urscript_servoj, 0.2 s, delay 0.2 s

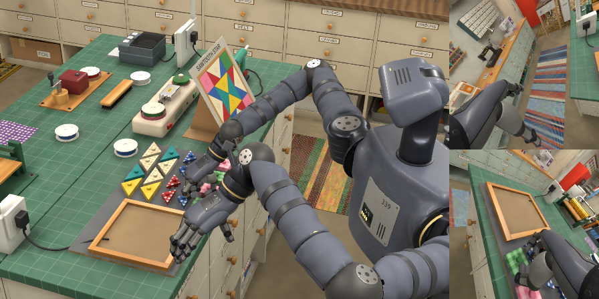R joints 78 107 -100 119 69 -34 21, 384 -481 900, 0 0 -100, 100 2 0, 14, tips 17 26 106, 17 67 108, 6 43 74, -10 40 66, -21 39 60. L joints 106 17 -78 96 70 -98 76, 537 -7 1171, 0 0 -100, -100 0 0, 96, tips 15 12 123, 21 -106 124, 4 -106 125, -13 -107 122, -28 -104 102. Torso joints 692. Camera 851 926 2064, -30 -78 -56, -94 35 1
servoj([1.3625, 1.8671, -1.7408, 2.0830, 1.2098, -0.5976, 0.3594]) # right
rq_move(218) # right
set_thumb([0.017, 0.026, 0.106]) # right
set_index([0.017, 0.067, 0.108]) # right
set_middle([0.006, 0.043, 0.074]) # right
set_ring([-0.010, 0.040, 0.066]) # right
set_little([-0.021, 0.039, 0.060]) # right
servoj([1.8436, 0.2961, -1.3566, 1.6834, 1.2256, -1.7040, 1.3260]) # left
rq_move(0) # left
set_thumb([0.015, 0.012, 0.123]) # left
set_index([0.021, -0.106, 0.124]) # left
set_middle([0.004, -0.106, 0.125]) # left
set_ring([-0.013, -0.107, 0.122]) # left
set_little([-0.028, -0.104, 0.102]) # left
set_torso([0.692])

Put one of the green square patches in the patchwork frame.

servoj([1.3510, 1.8527, -1.7663, 2.0726, 1.1728, -0.5661, 0.3879]) # right
set_thumb([0.018, 0.026, 0.107]) # right
